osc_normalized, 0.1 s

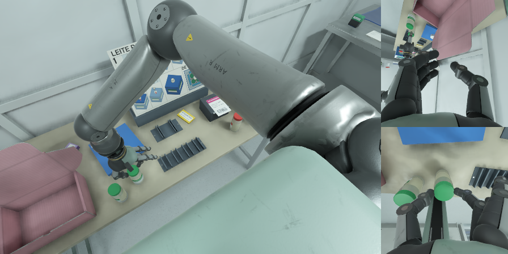R 460 7 113, 0 -7 -100, 20 -98 7, 37, tips 0 -29 144, 23 95 135, 0 26 146, -23 92 137. L 460 443 412, 44 -56 -70, 79 62 0, 24, tips 0 21 145, 23 -20 147, 0 -20 147, -23 -20 147. Base. Camera 116 -34 786, 48 -30 -82, -53 -85 0

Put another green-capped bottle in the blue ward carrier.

[0.004, -0.013, 0.109, 0.005, -0.003, -0.007, 0.64, 0.000, 0.000, 0.000, 0.000, -0.012, 0.005, 0.000, 0.000, 0.000, 0.000, -0.012, 0.005, 0.000, 0.000, 0.000, 0.000, 0.000, 0.000, 0.63, 0.000, 0.000, 0.000, 0.000, 0.000, 0.000, 0.000, 0.000, 0.000, 0.000, 0.000, 0.000, 0.000, 0.000, 0.000]
